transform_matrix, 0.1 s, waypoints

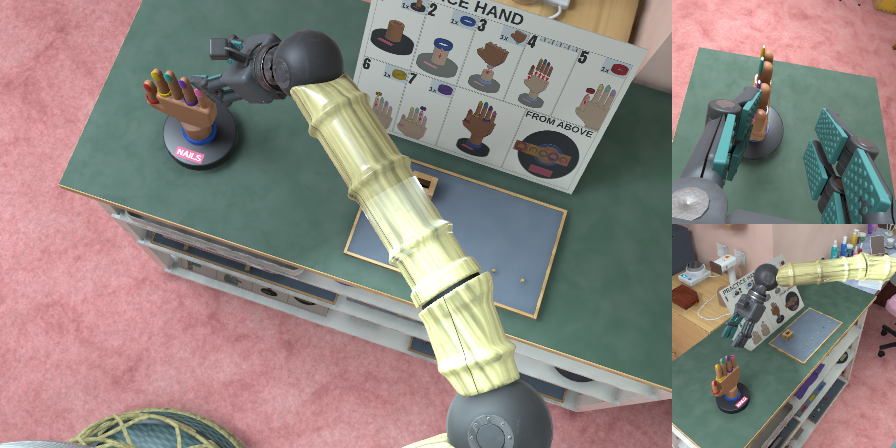R 753 134 272, -2 67 -74, 100 4 1, 49. Camera 387 -281 1343, 23 14 -96, 51 -86 0
matrix: -0.041 0.999 -0.018 0.753 0.738 0.042 0.674 0.134 0.674 0.014 -0.739 0.272; gripper: 0.049

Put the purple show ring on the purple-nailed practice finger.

matrix: 0.069 0.993 0.091 0.788 0.731 -0.112 0.673 0.095 0.678 0.020 -0.734 0.294; gripper: 0.060
